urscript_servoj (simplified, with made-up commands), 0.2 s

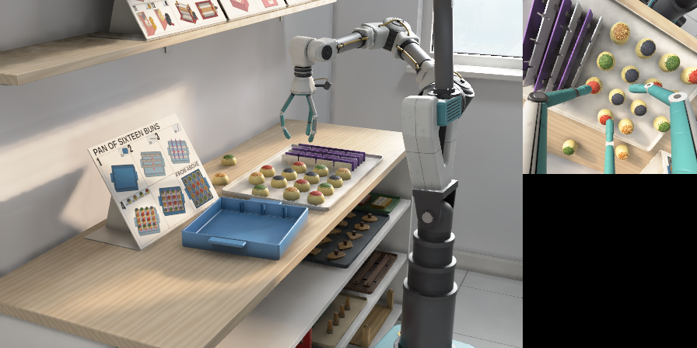R joints 123 37 -101 118 112 -85 -17, 510 -81 149, 0 0 -100, -9 100 0, 76, tips 0 -43 200, 39 22 200, -39 22 200. Torso joints 285. Base. Camera -676 1943 821, 53 -79 -33, -83 -55 0
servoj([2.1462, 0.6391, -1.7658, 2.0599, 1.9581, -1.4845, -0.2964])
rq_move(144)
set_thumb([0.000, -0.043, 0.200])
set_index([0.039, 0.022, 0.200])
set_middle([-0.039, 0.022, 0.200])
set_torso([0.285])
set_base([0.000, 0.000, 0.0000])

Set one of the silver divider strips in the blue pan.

servoj([2.1029, 0.7727, -1.8375, 2.1360, 1.8596, -1.4483, -0.3767])
rq_move(175)
set_thumb([0.000, -0.031, 0.200])
set_index([0.028, 0.016, 0.200])
set_middle([-0.028, 0.016, 0.200])
